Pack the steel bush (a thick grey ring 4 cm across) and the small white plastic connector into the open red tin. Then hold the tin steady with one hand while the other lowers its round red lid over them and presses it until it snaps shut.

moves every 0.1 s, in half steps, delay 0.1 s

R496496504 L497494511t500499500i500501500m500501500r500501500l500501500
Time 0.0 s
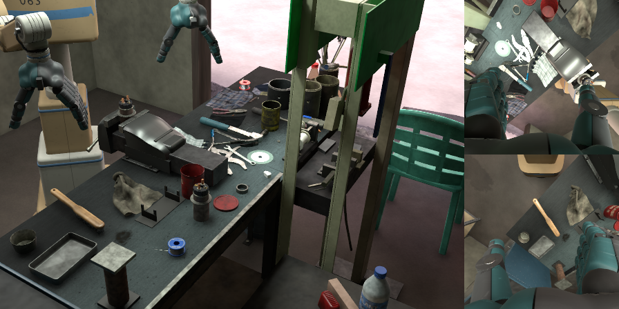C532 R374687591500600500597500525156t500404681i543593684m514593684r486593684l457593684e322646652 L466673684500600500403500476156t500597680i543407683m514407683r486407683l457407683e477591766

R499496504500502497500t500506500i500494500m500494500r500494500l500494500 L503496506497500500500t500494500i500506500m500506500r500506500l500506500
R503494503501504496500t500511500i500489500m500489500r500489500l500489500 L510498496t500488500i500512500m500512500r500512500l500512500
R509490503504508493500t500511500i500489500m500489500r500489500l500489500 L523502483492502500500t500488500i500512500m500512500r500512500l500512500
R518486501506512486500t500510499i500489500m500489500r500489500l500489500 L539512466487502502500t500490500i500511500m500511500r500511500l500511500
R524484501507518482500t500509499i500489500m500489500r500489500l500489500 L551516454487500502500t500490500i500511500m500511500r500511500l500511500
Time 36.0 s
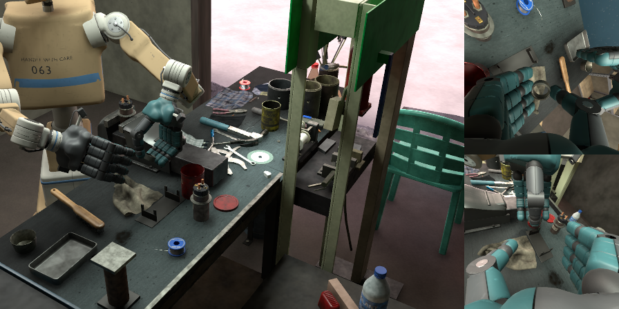C532 R417723594581550531548475416100t500435680i543561683m514561683r486561683l457561683e316703642 L440728613469585458426451454031t500529679i543472683m514472683r486472683l457472683e459718708

L533498546520474503500
L544494529518474498500
L554494511517472497500
R493496504 L561496495516470496500
L562506494514470497500
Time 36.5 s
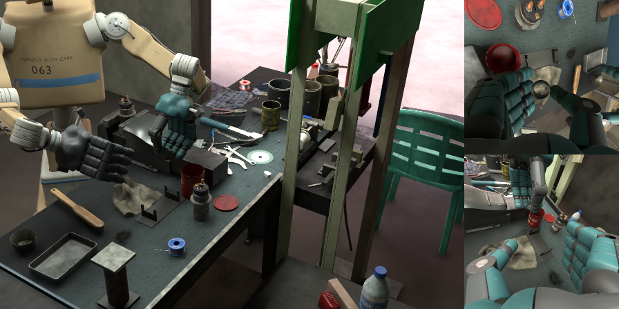C532 R416723594581550531548475416100t500435680i543561683m514561683r486561683l457561683e316702642 L455728620480592467445461426031t500529679i543472683m514472683r486472683l457472683e465712713

L555514498513470501500
L550520507514468503500
L544522515514468503500
L534522517511474503500
L524522515507482501500
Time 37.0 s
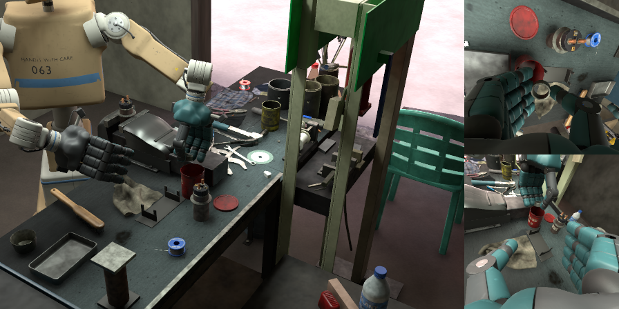C532 R416723594581550531548475416100t500435680i543561683m514561683r486561683l457561683e316702642 L469735622485595474470471409031t500529679i543472683m514472683r486472683l457472683e466711712

R497496506 L513518510503488500500
L503512506
L499504501
hold
R494496506
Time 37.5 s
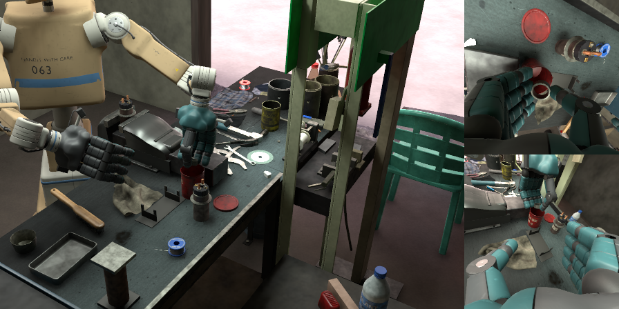C532 R417723594581550531548475416100t500435680i543561683m514561683r486561683l457561683e316702642 L471739623486596475475472407031t500529679i543472683m514472683r486472683l457472683e466712713

Lt500483495m500512496
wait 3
R493492507 L497496503
R492492509
hold
hold
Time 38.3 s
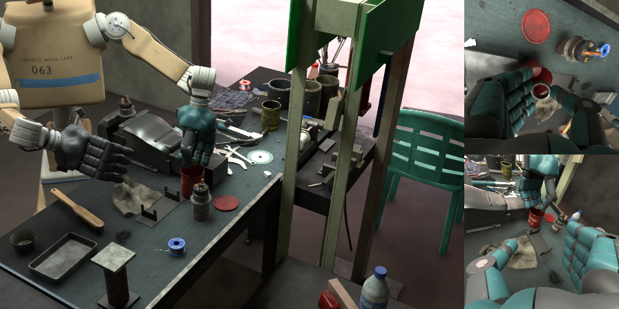C532 R416723594581550531548475416100t500435680i543561683m514561683r486561683l457561683e316703642 L471739623486596475474472408031t500529679i543472683m514472683r486472683l457472683e466712714

hold
L501496501501500501500t500481494i500509497r500509497l500509497
L504498499t500485496i500507498m500510497r500507498l500507498
L503498497t500495499i500502500m500503499r500502500l500502500
L500498497t500501500i500499500m500499500r500499500l500499500
